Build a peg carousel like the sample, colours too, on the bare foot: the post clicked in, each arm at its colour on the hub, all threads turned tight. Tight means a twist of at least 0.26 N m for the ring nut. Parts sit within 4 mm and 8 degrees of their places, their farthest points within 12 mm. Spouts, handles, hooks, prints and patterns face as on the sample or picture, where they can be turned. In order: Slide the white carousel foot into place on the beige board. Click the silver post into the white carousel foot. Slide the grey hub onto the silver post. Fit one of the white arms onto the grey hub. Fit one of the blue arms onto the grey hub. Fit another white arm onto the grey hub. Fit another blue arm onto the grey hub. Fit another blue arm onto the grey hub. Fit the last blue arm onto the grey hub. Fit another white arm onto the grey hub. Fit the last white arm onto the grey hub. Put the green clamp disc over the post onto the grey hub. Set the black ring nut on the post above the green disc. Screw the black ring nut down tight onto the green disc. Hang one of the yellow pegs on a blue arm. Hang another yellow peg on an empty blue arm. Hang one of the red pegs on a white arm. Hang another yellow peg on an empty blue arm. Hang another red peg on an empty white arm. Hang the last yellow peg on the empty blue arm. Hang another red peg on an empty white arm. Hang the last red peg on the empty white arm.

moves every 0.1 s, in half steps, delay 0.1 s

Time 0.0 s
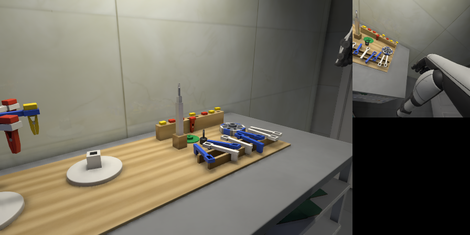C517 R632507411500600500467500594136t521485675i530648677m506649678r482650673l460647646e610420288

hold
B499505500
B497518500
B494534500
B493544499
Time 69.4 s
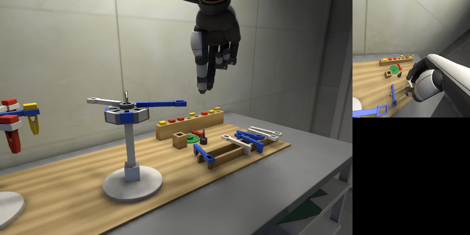C517 R519522402496600508537494593023t521545676i533589677m509589678r486557594l470555585e581422297

R584576553504558501500
R582576552504558499500
R575570548504552499500
R565562541504544499500
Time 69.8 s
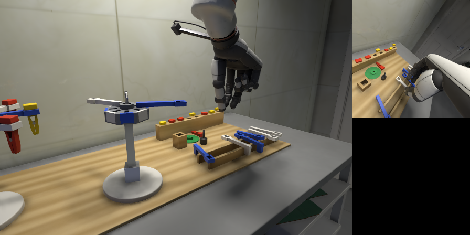C517 R536538413498599510571494570023t521545676i533589677m509589678r486557594l470555585e573426310

R551550530504534499500
R535542521502526499500
R520544510502514499500
R510552503
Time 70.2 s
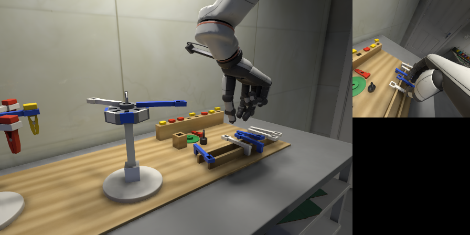C517 R545549419500599512584493554023t521545676i533589677m509589678r486557594l470555585e569431319

R504546499501502498500
R502530499
R501514498
hold
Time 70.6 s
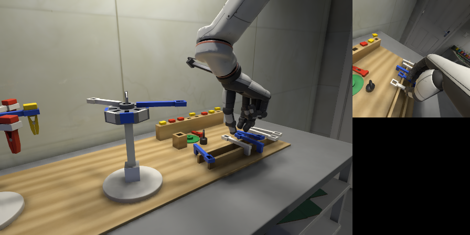C517 R545556419501599512584492554023t521545676i533589677m509589678r486557594l470555585e566433322

hold
hold
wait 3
R502514499501500502500
R503530497
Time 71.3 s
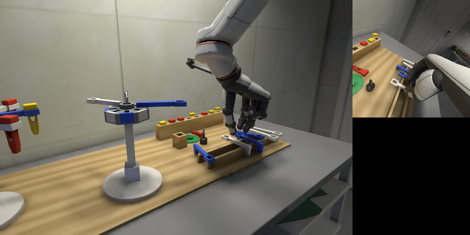C517 R545557419501599512584493554023t521545676i533589677m509589678r486557594l470555585e566433323

R503536497
R501530498
R501524498
R502520499
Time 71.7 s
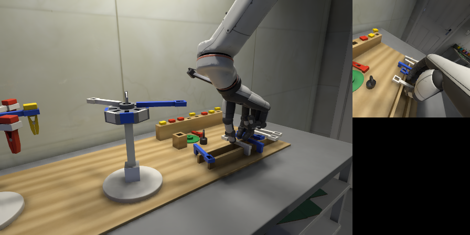C517 R545565419500599512584493554023t521545676i533589677m509589678r486557594l470555585e564436326

R502512499
hold
hold
Rt500502500i500499500m500497500
Rt500504500i500494500m500495500
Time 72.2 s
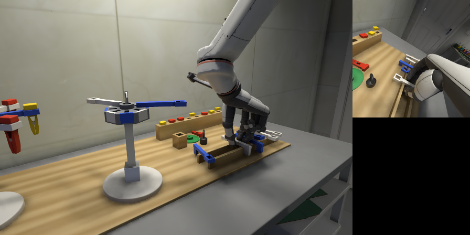C517 R545566419500599513584493554022t521545676i533588677m509588678r486557594l470555585e564436326

Rt500504500i500491500
Rt500504500i500497500m500495500
Rt500504500i500496500m500495500
Rt500504500
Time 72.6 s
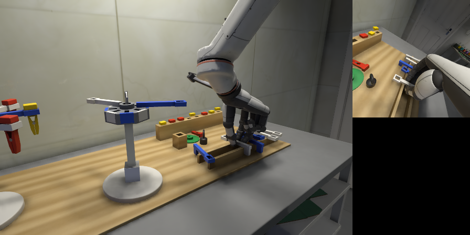C517 R545566419500599513584493554011t522550676i534582678m509582678r486557594l470555585e564436326

Rt500501500i500500501m500499500
Rt500507498i499499499m499497498r500500498l501500499
Rt501514495i499495498m499494497r500500496l501500496
Rt502520493i498491497m499491496r500500496
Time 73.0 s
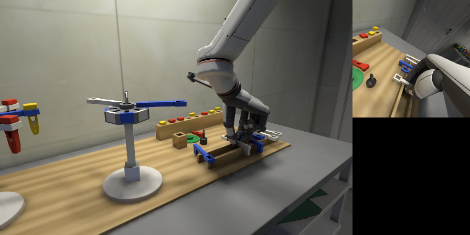C517 R545566419500599513584493554007t522552676i533581678m509580677r486557592l470555583e564436326

Rt502518494i498491497r500500496l501501496
Rt501518494i498490496m500490496r500500496l501501496
Rr500500496
Rr500501496l500501497
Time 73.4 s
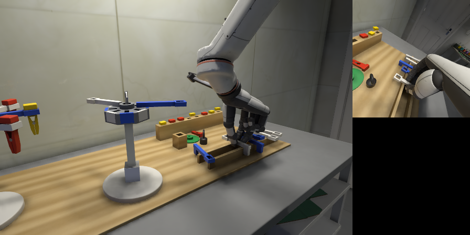C517 R545566419500599513584493554006t522553676i533580677m509579677r486557587l470556578e564436326

Ri499491497r500501496l500501497
R501494498
R501476498r499501496l500501497
R501454498500498500500
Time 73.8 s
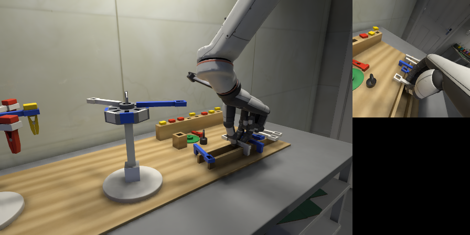C517 R545564419500599513584493554006t522553676i534580677m509579678r486558582l470558574e564435325

R499440498500494500500
R493436494500490500500r500502499l500501499
R481442486500482500500
R472448477500474500500
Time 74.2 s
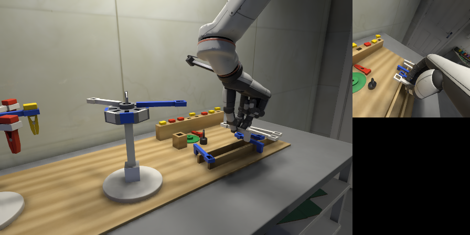C517 R543552417499599513579493560006t522553676i534580677m509579678r486560580l469559573e569430318

R461440469500462500500r499502499
R452428465499452502500
R445420460499446502500
R443418460499446502500
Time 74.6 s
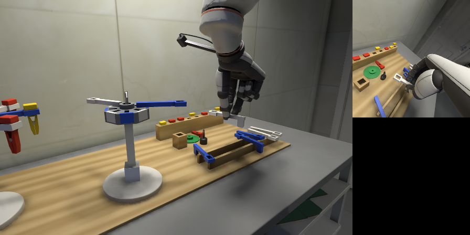C517 R532537410495599512555493583006t522553676i534580677m509579678r485561580l469559572e577424304

R441420459499446502500
R436420456499444502500
R433428453498444501500
R425436450498442501500
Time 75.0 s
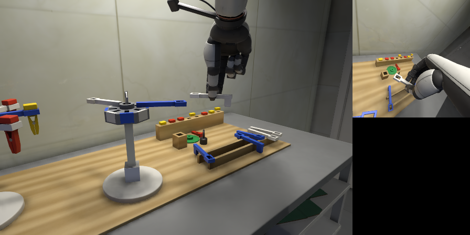C517 R518521400492599509516492598006t522553676i534580677m509579678r485561580l469559572e587420291

R416446445499444502500
R410454439499444502500
R405464436497446503500
R403474435497448503500
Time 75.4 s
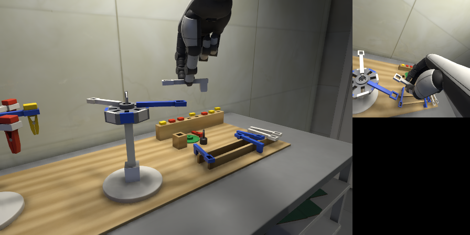C517 R498511387490599505475492596006t522553676i534580677m509579678r485561580l469559572e591420287

R399480434497448503500
R397480433497448503500
R401482434497450503500
R403482435497452503500
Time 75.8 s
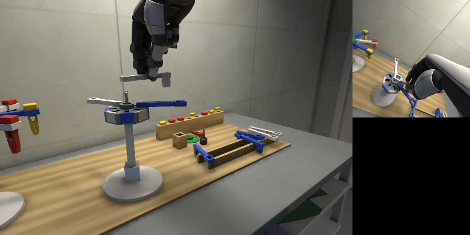C517 R476506372489599501440493580006t522553676i534580677m509579678r485561580l469559572e587420289

R415484443497458503500
R429488451497464503500
R448496464496474505500
R465506477498482506500
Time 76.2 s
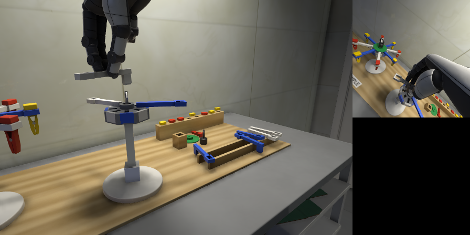C517 R461504362490599497421493561006t522553676i534580677m509579678r485561580l469559572e581421292

R481526488499490504500
R493542494
R501542498
R502530501
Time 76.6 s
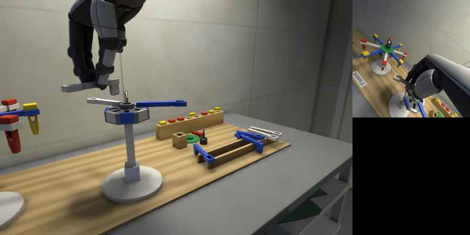C517 R458511360489599497418493557006t522553676i534580677m509579678r485561580l469559572e578422294

R504514501
hold
R502498499
hold
hold
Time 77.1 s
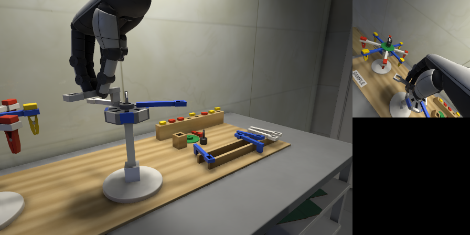C517 R458514360488599496419493558006t522553676i534580677m509579678r485561580l469559572e578422294

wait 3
R505504497500496500500
R506512495500494500500
R505518497502494501500
R503518497
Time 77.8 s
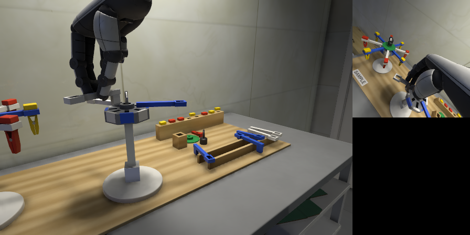C517 R458515360489599496417493555006t522553676i534580677m509579678r485561580l469559572e578422295

R503516497499498502500
R502514499
hold
R502502499
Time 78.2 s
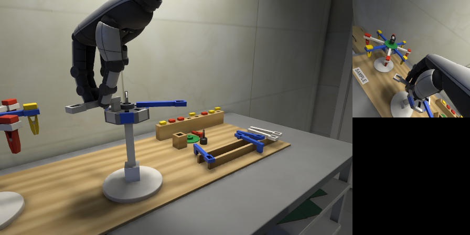C517 R458519359488599496416492554006t522553676i534580677m509579678r485561580l469559572e577422295

hold
hold
R502506501
R502516501
R502520499
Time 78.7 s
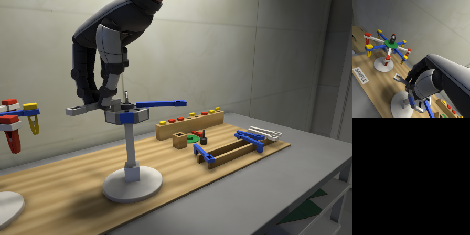C517 R458520359488599496416492554006t522553676i534580677m509579678r485561580l469559572e576422296

R502518499500500500500
hold
hold
hold
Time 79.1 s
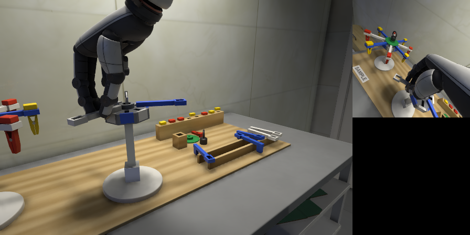C517 R458524359488599496416492554006t522553676i534580677m509579677r485561580l469559572e576423296

hold
R502500499t501509497i499495498m499495498
Rt501500500i500499500m500499500
Rt500499500i500501500m500501500
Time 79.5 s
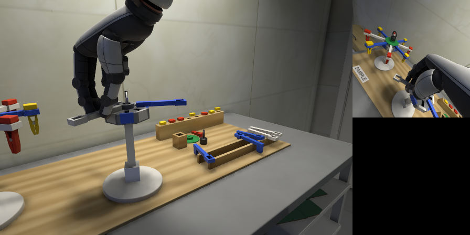C517 R458524359488599496416492554007t522552676i534580678m509580678r485561580l469559572e576423296

Rt500499500i500502500m500502500
Rt500499500i500503500m500503500
Rt500498500i500503500m500503500
Rt499493500i500507500m500508500r500497504l501498503
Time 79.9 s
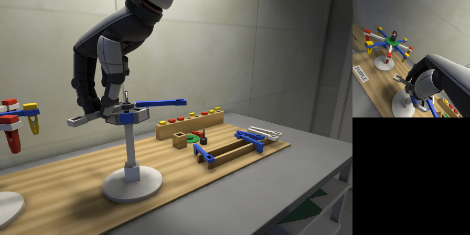C517 R458524359488599496416492554012t522550676i534584678m509583678r485561580l469559572e576423296

Rr501496505l501496505
Rm500505500r500497509l501497507
Rr500499507
R502484501t500499500r500500506
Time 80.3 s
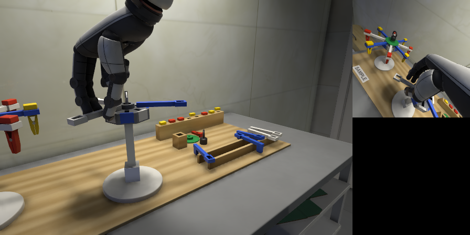C517 R458524359488599496416492554025t521544676i534590678m509590678r486557589l469556580e576423296

R502462501r500500503l501500502
R508440500500498500500r500500503l501500502
R519428499502494499500r500500503l500500502
R537434503502486499500t500501500m500499500r500500502l500500503
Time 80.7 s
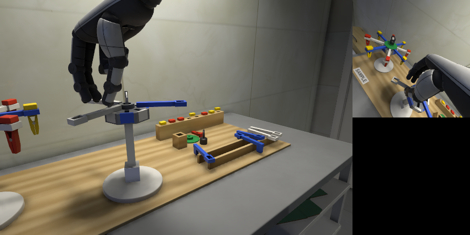C517 R460513359489599497415492552026t521543676i534590678m509590678r486557593l470556582e580422294

R555450504503480497500t501507499i499497500m500497499r500500499l501500501
R574472506503474497500t500502500i500499500m500499500r499500500l501500502
R588482506505468497500t501508498i499496499m499496499r500500498l501500499
R600488507507464496500t500497501i500501501m500501501r500500501l500500501
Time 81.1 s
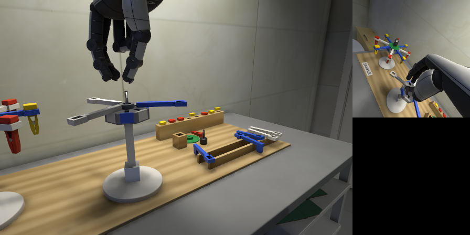C517 R475506360491600499407491535019t522548676i533588677m509588677r486557593l470555584e589420289

R606488507507460496500i500501501
R614488509507458496500
R615492514507458498500
R611502519507458498500
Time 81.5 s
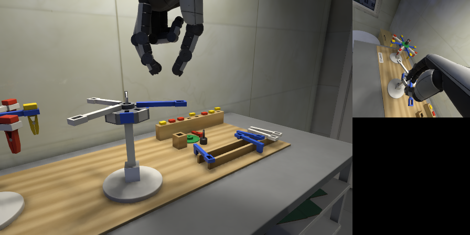C517 R498503363491599504401491505023t522545677i533589678m509589678r486557594l470555584e595420282

R595522533506462495500
R573542549504468495500
R551566568503474497500
R530582580502480499500
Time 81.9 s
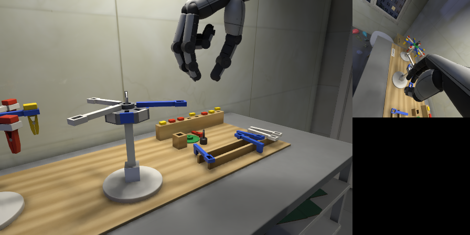C517 R514511373490599507402491480023t522544677i533589678m509589678r486557594l470555584e591420290

R516594584501486498500
R506594585501490498500
R501590580504492499500
R501588573504492499500
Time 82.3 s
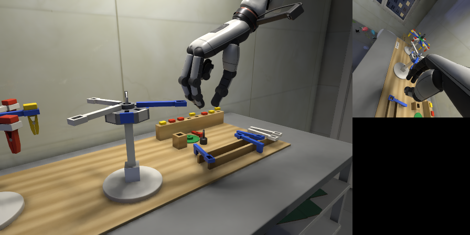C517 R515534393490599507405492470023t522544677i533589678m509589678r486557594l470555584e583426314

R501582551
R501576530504498501500
R503566511
R504562501
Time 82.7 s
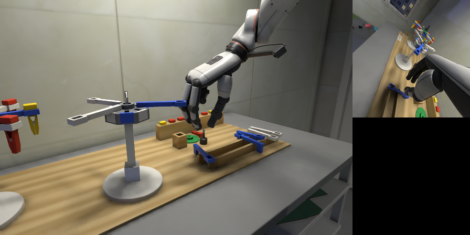C517 R515548399490599507406492468023t522544677i533589678m509589678r486557594l470555584e579432328

R502548499
R501532498
R501514498
hold
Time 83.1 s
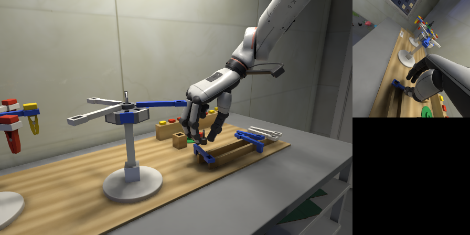C517 R515556399490599508406493468023t522544677i533589678m509589678r486557594l470555584e578435331

R502498499
hold
hold
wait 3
R502514499
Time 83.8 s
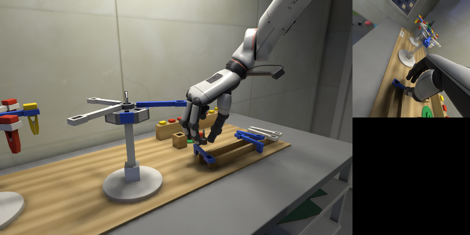C517 R515556400489599508406492468023t522544677i533589678m509589678r486557594l470555584e578434331

R502530499
R502538499499498498500
R502532499
R502526499
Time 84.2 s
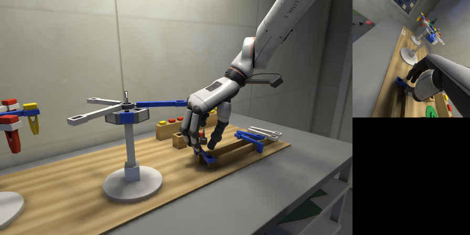C517 R516564400491599507406493467023t522544677i533589678m509589678r486557594l470555584e577437335

R503520497
R502510499
hold
hold
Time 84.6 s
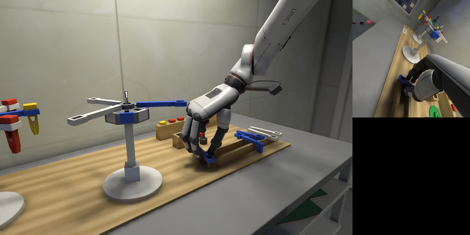C517 R516566400490599507406493467023t522544677i533589678m509589678r486557594l470555584e576438336

Rt500503500i500496500m500497500
Rt500506500i500494500m500495500
Ri500494500m500494500
Rt499505500i500494500m500494500
Rt500500499i500498499m500498499
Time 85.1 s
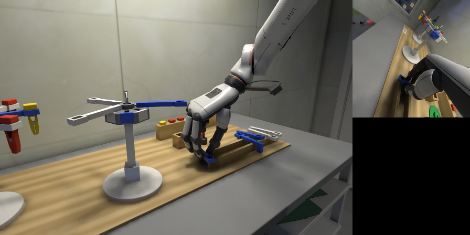C517 R516566400490599507406493467012t522550677i533582679m509585679r486557594l470555584e576438336

R502500499t500505498i500497498m499496497r500500499l501500499
Rt501513496i499494497m499493496r500500496l501501496
Rt502520494i498491497m499489495
Rt502517494r500500496l501501496
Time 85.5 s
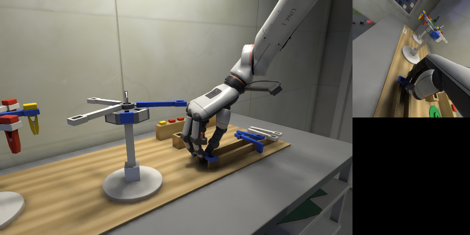C517 R516567399490599507406493467007t521554675i533580677m509584678r486557591l470556581e576438336

Ri498490497m499488495r500500496l501501497
Rr500500496l501501497
Rr500501496l500501497
Rr500501496l500501497
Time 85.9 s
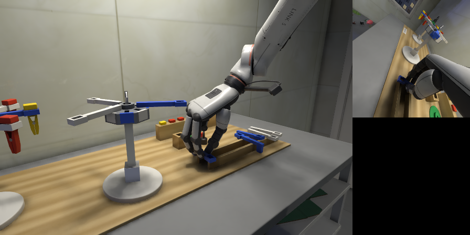C517 R516567399490599507406493467006t521555675i533580678m508584678r486557586l470558577e576438336

R502494501
R502476501r500501496l500501497
R502452501
R501428498m500492496r499501497l500501498
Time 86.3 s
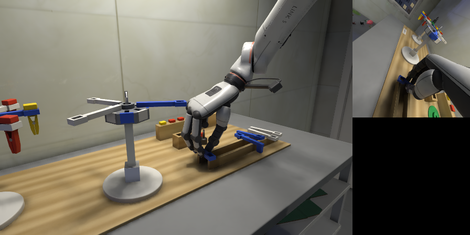C517 R516562400490599507406493467006t522554675i533580678m508582677r486558581l469559573e577436333

R499418496
R495412494r499502499
R492410491
R486408485
